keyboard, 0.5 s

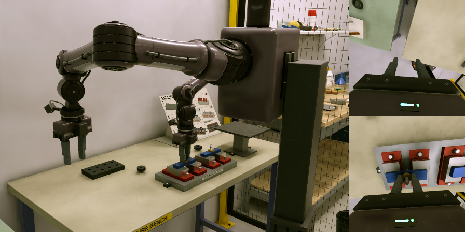R 53 556 1432, 0 100 1, 68 0 73, 24. L -295 392 1006, 0 100 0, 53 0 85, 48. Base. Camera 1500, 0 25 97, 100 -1 0

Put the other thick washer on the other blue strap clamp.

R> r1 z34
